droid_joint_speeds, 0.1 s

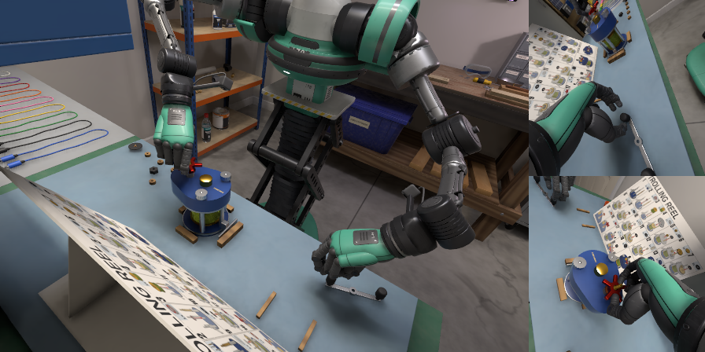R joints 104 34 -115 98 76 -36 30, 527 -26 153, 0 -1 -100, 73 69 0, 9, tips 18 29 106, 18 62 108, 6 44 68, -10 41 61, -22 40 55. L joints 26 50 -15 80 87 -79 -72, 485 350 70, 3 -1 -100, -33 94 -2, 32, tips 15 -23 124, 24 -70 125, 6 -70 125, -10 -40 66, -21 -39 60. Torso joints 291. Base. Camera 857 358 525, -70 -38 -60, -56 82 12

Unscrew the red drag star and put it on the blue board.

[-0.51, 0.01, 0.64, -0.53, 1.41, -0.41, -2.70, 0.92, 0.000, 0.000, 0.000, -0.001, 0.010, 0.004, 0.000, -0.002, 0.016, 0.000, 0.000, 0.000, 0.003, 0.001, 0.011, 0.01, 0.00, 0.00, 0.01, 0.00, 0.00, 0.01, 0.67, 0.000, 0.000, 0.000, 0.000, 0.000, 0.000, 0.000, 0.000, 0.000, 0.000, 0.000, 0.000, 0.000, 0.000, 0.000, -0.003, 0.000, 0.000, 0.00]
